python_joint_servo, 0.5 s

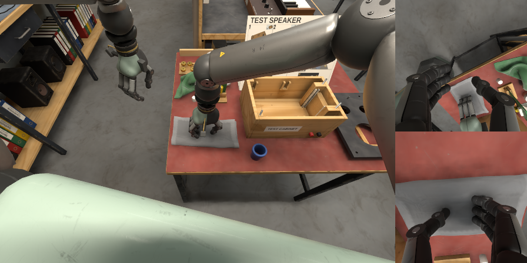R joints 105 -7 -124 88 -54 16 86, 484 74 822, 0 0 -100, -17 98 0, 42, tips 0 -31 145, 23 28 146, 0 29 146, -23 28 146. L joints 124 49 -125 107 -77 18 -57, 510 309 970, 0 1 -100, 94 -35 -1, 40, tips 0 30 145, 23 -28 146, 0 -28 146, -23 -28 147. Torso joints 691. Base. Camera 122 18 1404, 52 12 -85, 23 -97 0
right.servo_j([1.841, -0.130, -2.172, 1.530, -0.938, 0.287, 1.498])
right.gripper.move(0.042)
right.move_thumb(0.000, -0.031, 0.145)
right.move_index(0.023, 0.028, 0.146)
right.move_middle(0.000, 0.029, 0.146)
right.move_ring(-0.023, 0.028, 0.146)
left.servo_j([2.173, 0.848, -2.179, 1.869, -1.338, 0.321, -0.990])
left.gripper.move(0.040)
left.move_thumb(0.000, 0.030, 0.145)
left.move_index(0.023, -0.028, 0.146)
left.move_middle(0.000, -0.028, 0.146)
left.move_ring(-0.023, -0.028, 0.147)
torso.move(0.691)
base.move(0.000, 0.000, 0.000)

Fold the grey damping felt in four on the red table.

right.servo_j([1.838, -0.131, -2.175, 1.526, -0.936, 0.286, 1.496])
right.gripper.move(0.031)
right.move_thumb(0.000, -0.026, 0.145)
right.move_index(0.023, 0.022, 0.146)
right.move_middle(0.000, 0.022, 0.147)
right.move_ring(-0.023, 0.022, 0.147)
left.servo_j([2.172, 0.846, -2.179, 1.866, -1.338, 0.322, -0.991])
left.move_ring(-0.023, -0.028, 0.146)
